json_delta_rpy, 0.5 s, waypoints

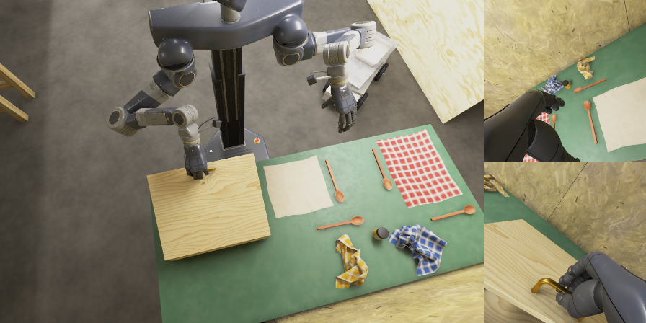R 424 -209 1114, 11 0 -99, 99 -2 11, 0, tips 15 40 124, 22 52 125, 3 51 125, -13 55 121, -28 53 110. L 374 305 1222, 0 0 -100, -97 -24 0, 96, tips 15 12 123, 21 -106 124, 4 -106 125, -13 -107 122, -28 -104 102. Base. Camera 805 -150 2060, -38 9 -92, 24 97 0

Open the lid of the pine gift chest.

{"right": {"position": {"x": 5.5, "y": -0.1, "z": 14.7}, "rotation": {"roll": 0.9, "pitch": 0.6, "yaw": -0.8}, "thumb": {"thumb_x": 3.9, "thumb_y": 30.7, "thumb_z": -15.1}, "index": {"index_x": -3.4, "index_y": -18.8, "index_z": -9.5}, "middle": {"middle_x": 1.0, "middle_y": -7.0, "middle_z": -3.8}, "ring": {"ring_x": 0.7, "ring_y": -4.4, "ring_z": -1.6}, "little": {"little_x": 3.1, "little_y": -6.3, "little_z": -2.5}}, "left": {"position": {"x": -1.0, "y": 0.2, "z": 0.3}}, "base": {"forward": 0.0, "left": -0.1, "turn_left": 0.0}}
